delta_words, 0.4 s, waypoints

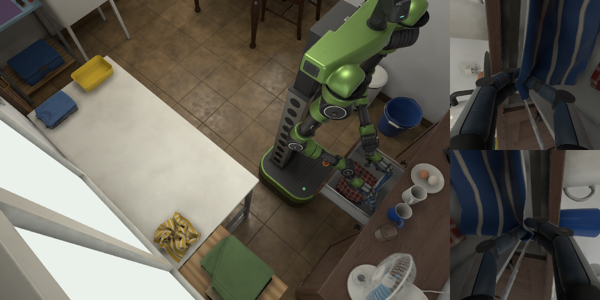R 751 1658 479, 75 29 -59, 22 -96 -20, 0, tips 0 -5 141, 12 8 145, -12 8 145. L 872 1658 614, 66 29 -70, -22 96 19, 0, tips 0 7 142, 12 -8 145, -12 -7 144. Base. Camera 1827, -3 91 42, 100 3 0

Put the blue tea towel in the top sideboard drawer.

R left 54 down 25 away 47 tipaway 18 tipleft 20t500516491i500486493m500483492 L left 54 down 26 away 50 tipaway 18 tipleft 20 open 1t500484491i500514493m500514494 B500500500
